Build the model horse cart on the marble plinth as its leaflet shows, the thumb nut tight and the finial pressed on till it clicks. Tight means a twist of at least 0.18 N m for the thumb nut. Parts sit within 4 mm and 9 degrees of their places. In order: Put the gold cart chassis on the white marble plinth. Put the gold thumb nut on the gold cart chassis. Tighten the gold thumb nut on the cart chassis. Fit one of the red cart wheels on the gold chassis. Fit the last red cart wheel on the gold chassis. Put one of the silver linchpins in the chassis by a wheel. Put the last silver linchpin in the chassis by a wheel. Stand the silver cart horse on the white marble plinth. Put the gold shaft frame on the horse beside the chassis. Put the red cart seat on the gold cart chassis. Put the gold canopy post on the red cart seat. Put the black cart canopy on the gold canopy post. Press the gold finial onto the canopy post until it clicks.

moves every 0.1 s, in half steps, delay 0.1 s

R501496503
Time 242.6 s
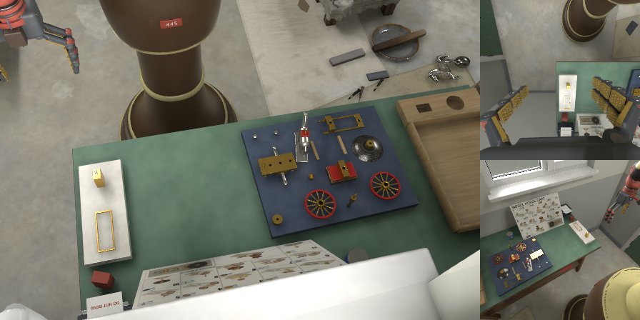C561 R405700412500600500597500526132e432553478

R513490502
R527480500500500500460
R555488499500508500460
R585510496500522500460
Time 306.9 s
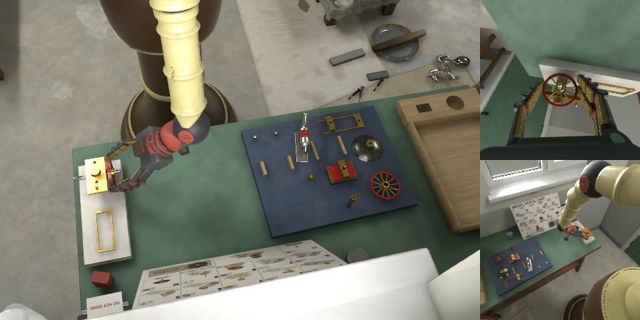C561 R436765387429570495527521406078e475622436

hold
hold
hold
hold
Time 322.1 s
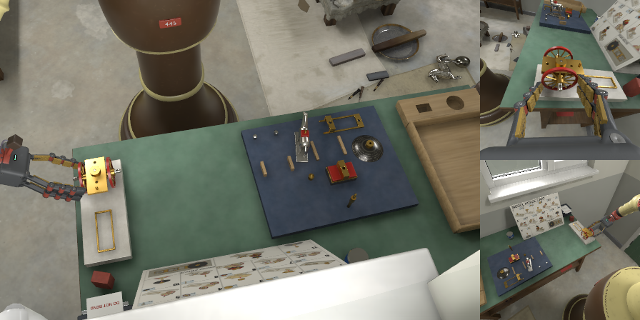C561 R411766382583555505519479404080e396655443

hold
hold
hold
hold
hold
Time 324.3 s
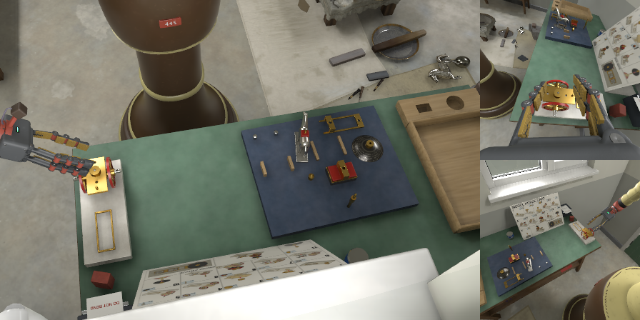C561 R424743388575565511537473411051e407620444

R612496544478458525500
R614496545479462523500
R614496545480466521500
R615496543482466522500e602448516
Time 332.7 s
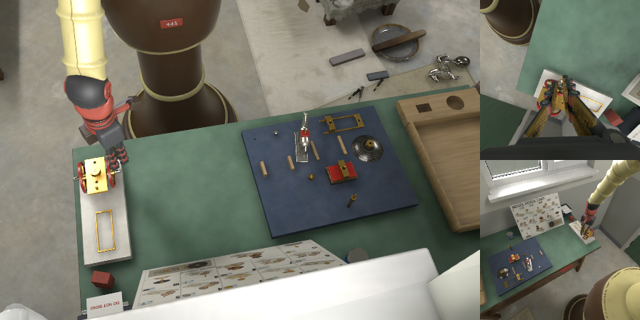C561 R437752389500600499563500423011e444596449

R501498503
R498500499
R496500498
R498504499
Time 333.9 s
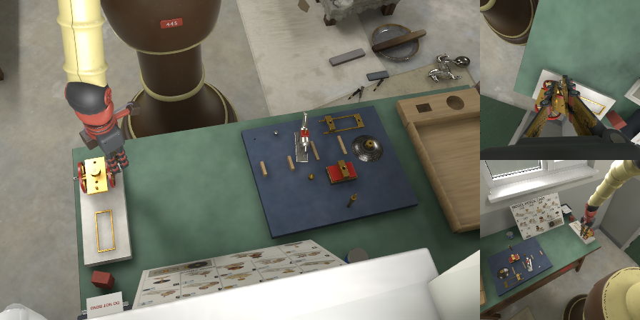C561 R437756389500600500563500423011e443599447

R501506503
R501506503
R501504503
R501496503
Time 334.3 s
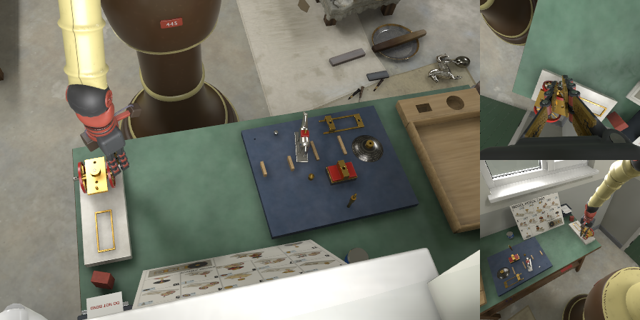C561 R437758389500600499563500423010e443600446

hold
hold
hold
hold
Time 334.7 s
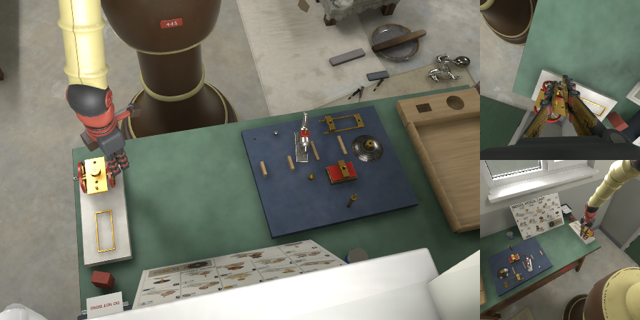C561 R437758389500600500563500423011e443600446

hold
R501496503500500500510
R501496503500500500506
hold
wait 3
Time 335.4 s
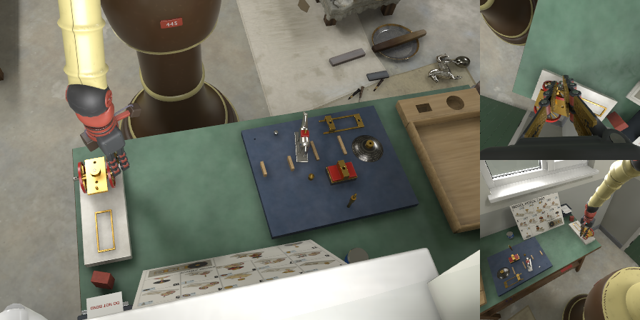C561 R437758389500600500563500423017e443600446

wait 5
R503496504
hold
hold
R501492503
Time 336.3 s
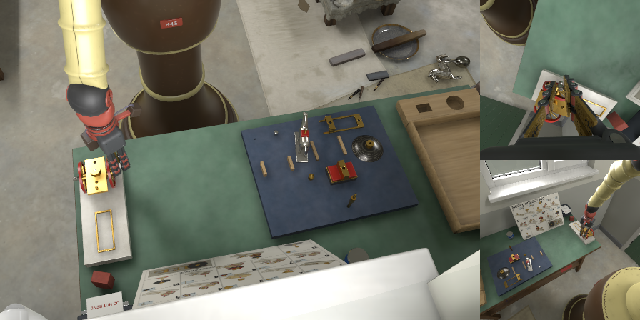C561 R437758389500600500563500423017e443600446

R501472503
R509452505500500500507
R544448516500498500500
R583462531500494500500
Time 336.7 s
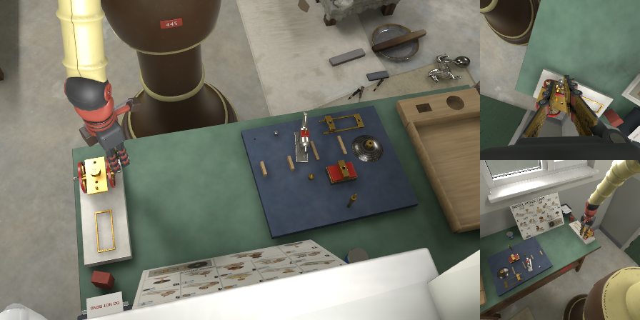C561 R440750390500600499564499423017e446594450

R608484539500488500500
R616500541500482500500
R618512542500480500500
R616514541501482498500
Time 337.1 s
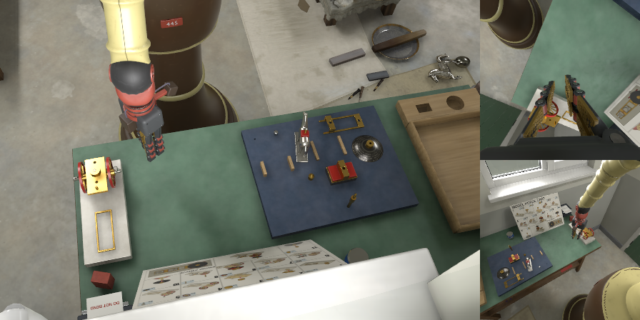C561 R464750398499600499572500431024e460590453

R616514541501484498500
R616514541501486498500
R617514544501486498500
R617514544501486498500
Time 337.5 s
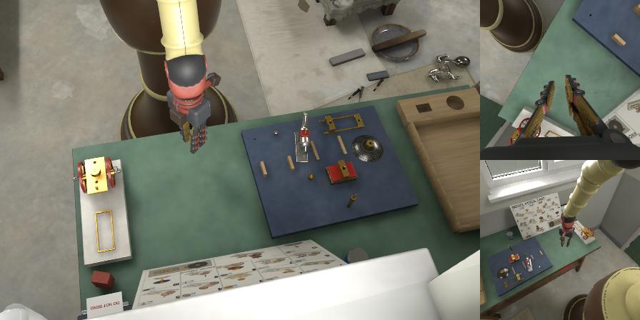C561 R489753406499600499579500439024e475592455

R616514541501484498500
R616514541501484498500
R616516541500484496500
R614516540500482496500
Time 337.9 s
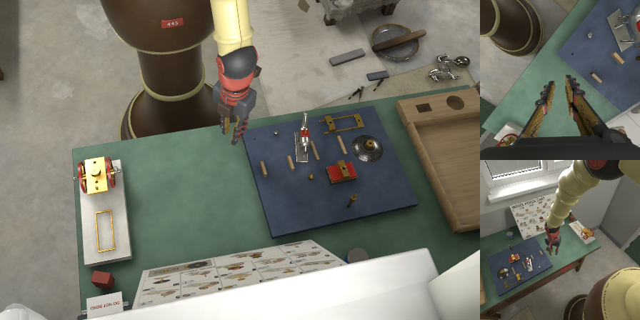C561 R514757415499600499586501448024e491595459

R611518539501482498500
R604522538501486498500
R580526528
R549524518
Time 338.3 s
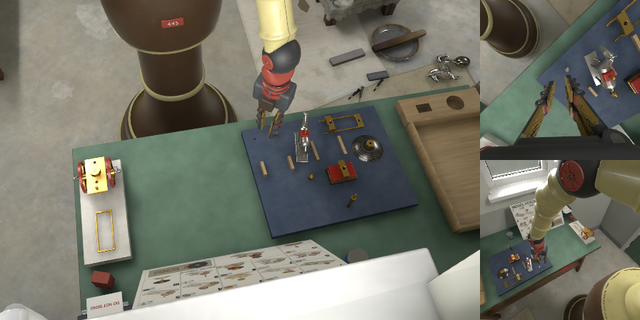C561 R535762422499600500590501457024e505601463

R521514508
R505502503499498497500
R497496501499498497500
hold
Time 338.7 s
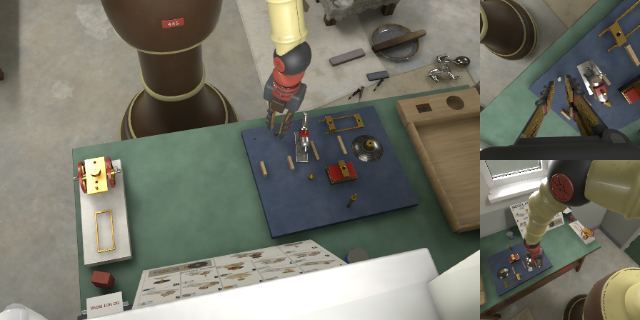C561 R538764423500600500591500458024e507602463

hold
hold
hold
R496496500
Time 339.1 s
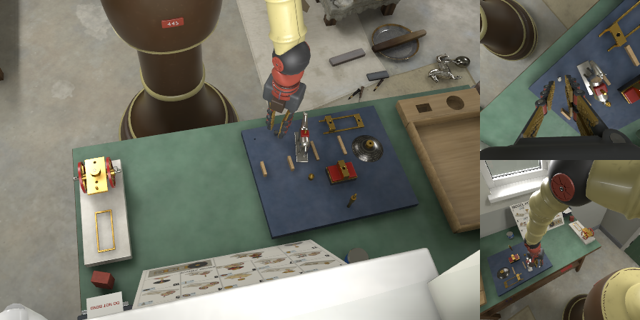C561 R538764423500600500591500458024e507602463

hold
R496496500
hold
hold
hold
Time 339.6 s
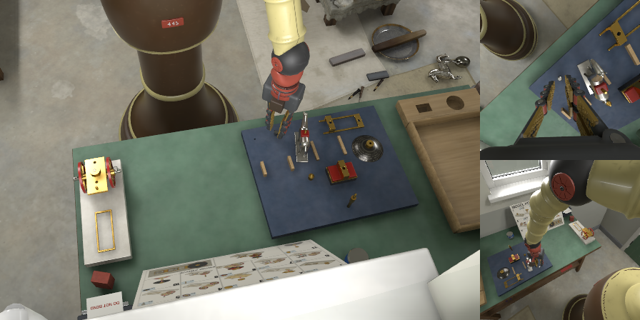C561 R538764423500600500591500458024e506602463

R499510502
R497522501
R497530501
R497526501
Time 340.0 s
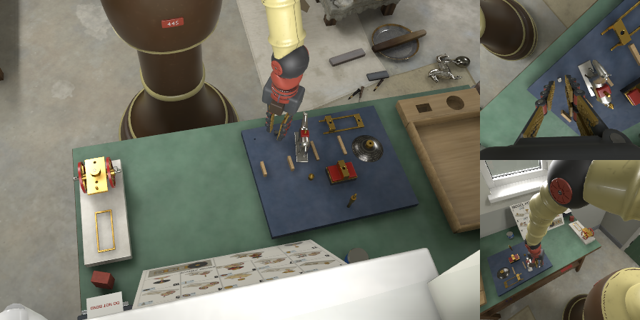C561 R538768423500600500591500458024e507605462

R497514501
hold
hold
R498496504500500500476
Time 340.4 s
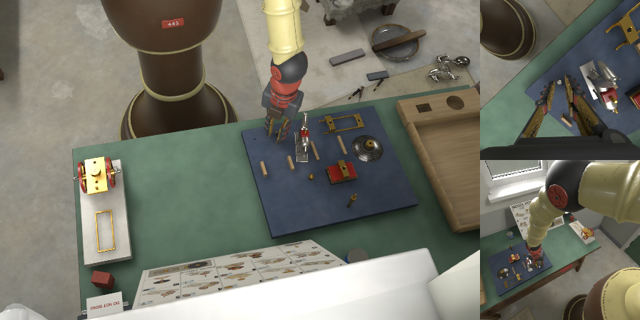C561 R538771423500600500591500458024e508608461

R499496502
hold
R497496501
hold
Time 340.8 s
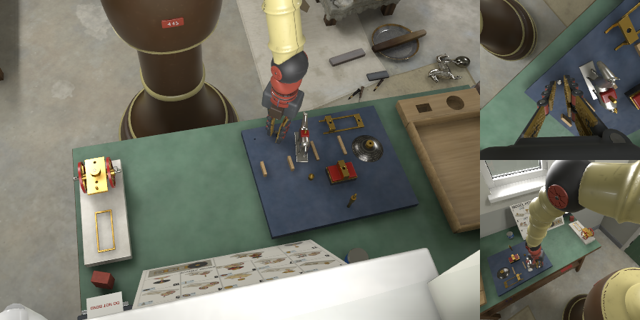C561 R538771423500600500591500458015e508608461

hold
hold
hold
hold
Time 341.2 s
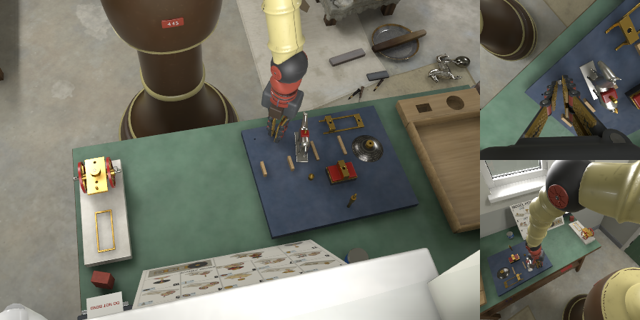C561 R538771423500600500591500458010e508608461

hold
R497474501
R497446501
R494414499e478446520
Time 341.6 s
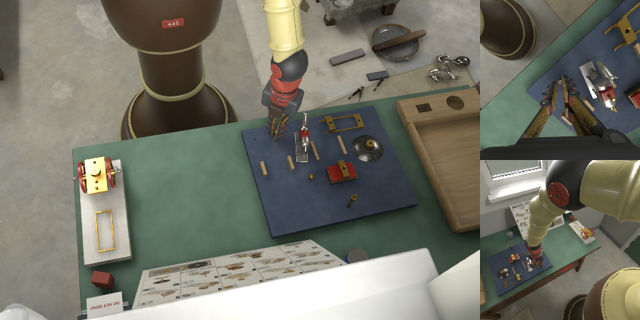C561 R538766423500600499591500458010e507604463

R485396499
R474384494
R459388488502502501500
R437402479502510501500
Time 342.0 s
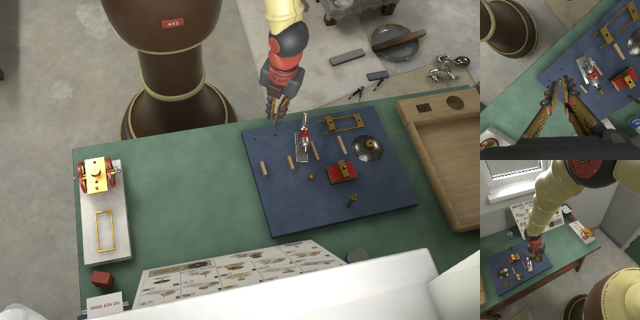C561 R533744421501600499590499457010e498587469

R417422473502522501500
R399446469502536501500
R389468466501546503500
R383486465501544503500
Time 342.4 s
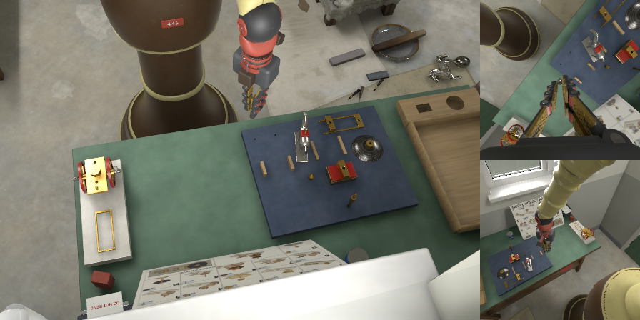C561 R514732415501600500578499438010e484577470

R383494465501540503500
R383498465499536502500
R382498462499536502500
R381498464499536502500
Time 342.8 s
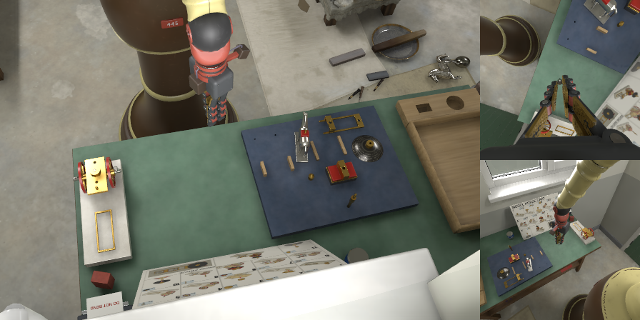C561 R490731407501600500558499419010e472576466

R381498464499534502500
R381498464499534502500
R381498464501536503500
R381498464501536503500
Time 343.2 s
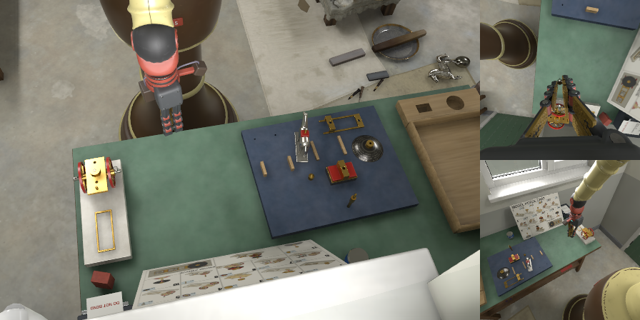C561 R465731400501600500536500407010e459577462

R383498465499536502500
R383498465499536502500
R383498465499536502500
R384502463499540502500
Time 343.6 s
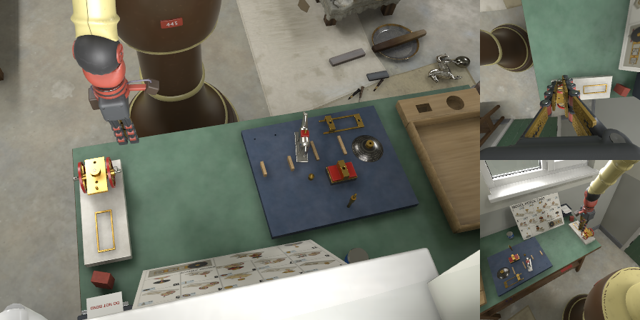C561 R444731393501600500514500401010e450579459

R384506463499544502500
R388520465501542503500
R395536469500536504500
R416562475498522504500
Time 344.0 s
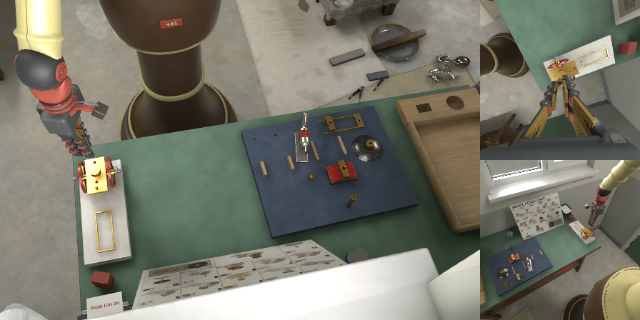C561 R418736384501600501482501402010e434587452

R439578482
R468574493
R487554498
R498528504
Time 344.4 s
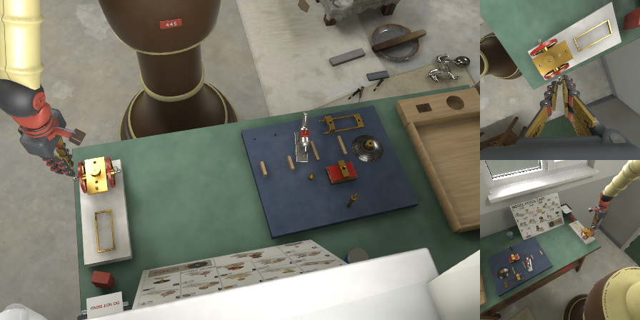C561 R409750382500600500479500402010e428599446

hold
hold
hold
hold
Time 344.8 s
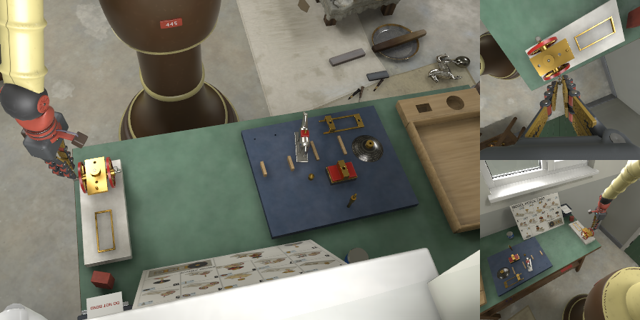C561 R409752382500600499479499402010e428600446

hold
hold
R504496502
hold
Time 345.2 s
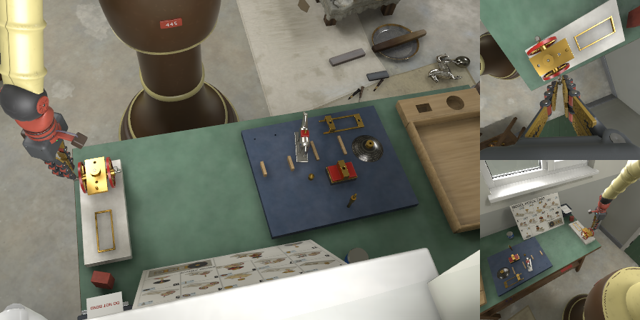C561 R409752382500600500479500402010e428600446

R503496504
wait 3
R504498506
R504500506
R503504504
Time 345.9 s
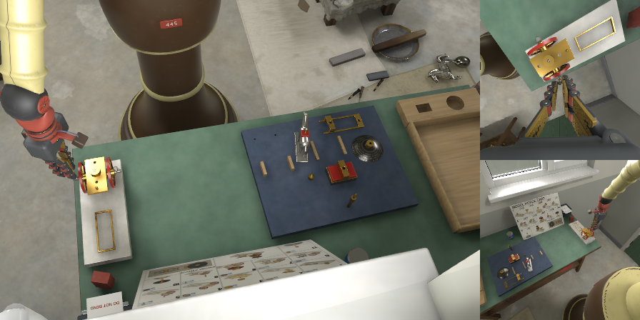C561 R409752382500600500479500402010e428600446

R502506501
R501506503
R501506503
R501506503
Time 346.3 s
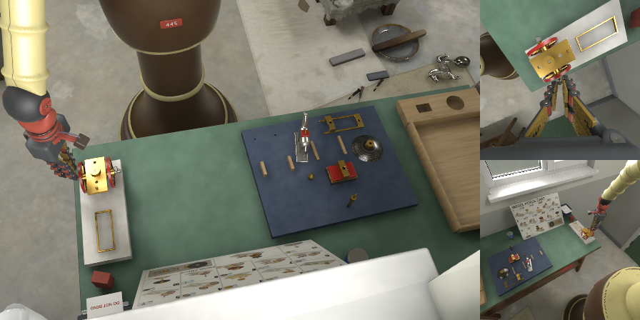C561 R409754382500600500479500402010e428602445

R503506504
R501506503
R501506503
R501506503
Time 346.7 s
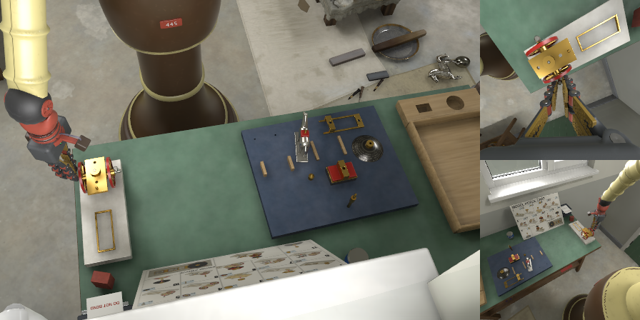C561 R409756382500600500479500402010e428604444

R502506501
R501506503
R501504503
R501496503
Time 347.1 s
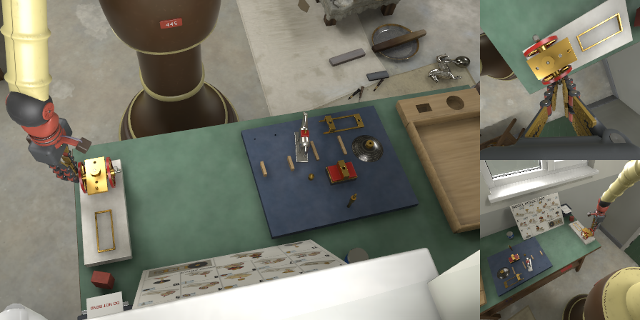C561 R409758382500600499479499402010e428605444

hold
hold
hold
hold
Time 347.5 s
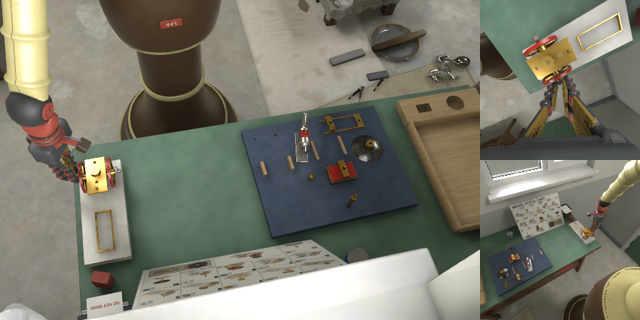C561 R409758382500600500479500402010e428604444

hold
R503496504500502500510
R503496504500502500507
hold
R501496503
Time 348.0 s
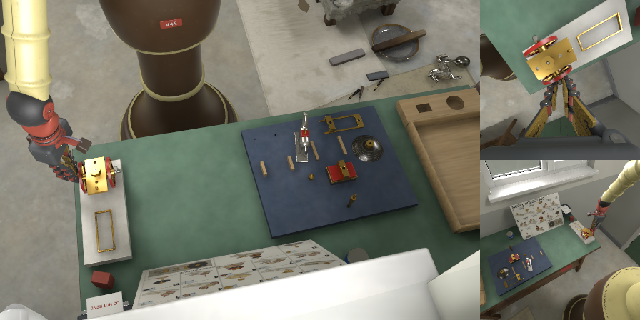C561 R410758382500600500478500402012e428604444

hold
hold
hold
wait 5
R503472504
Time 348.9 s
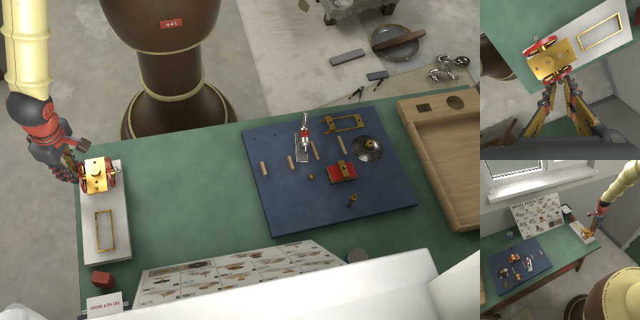C561 R409758382500600500478500402017e428604444

R506450505500498500525
R534440508500490500500
R562450518500478500500
R572466517500450500500
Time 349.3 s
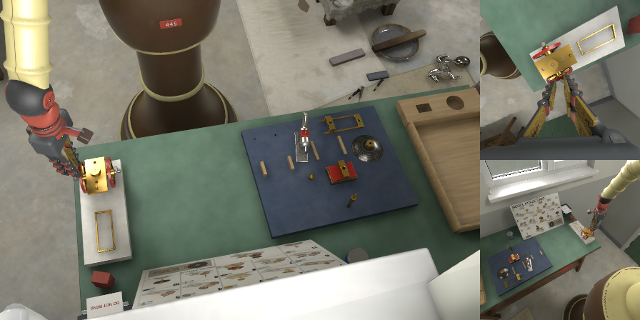C561 R416748384500600499486499401017e432595448

R566482516500424500500
R565492518502412501500
R571492519500410500500
R581492521501408498500
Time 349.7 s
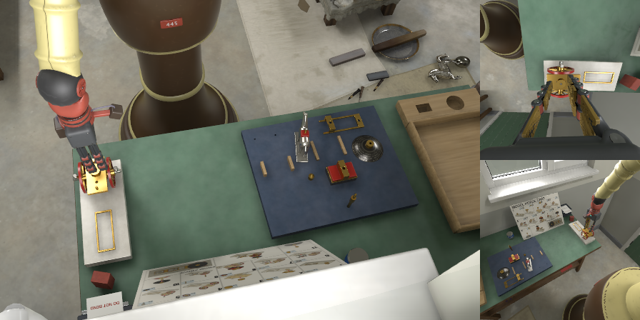C561 R428746387499600499536500407039e438592449

R589492523501408498500
R593494525500410500500
R594494523500410500500
R594494523501408498500
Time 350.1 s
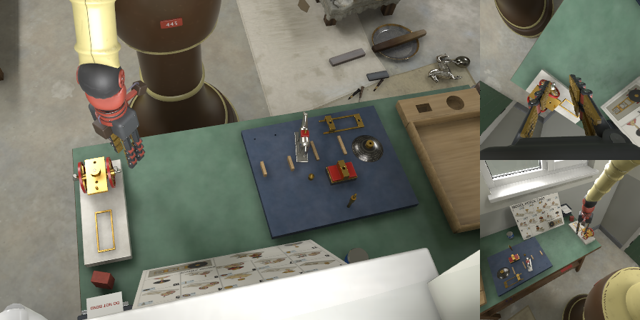C561 R450745392499600499590500457042e451588451

R594492523501408498500
R594494523501410498500
R593494525501410498500
R592494522501410498500
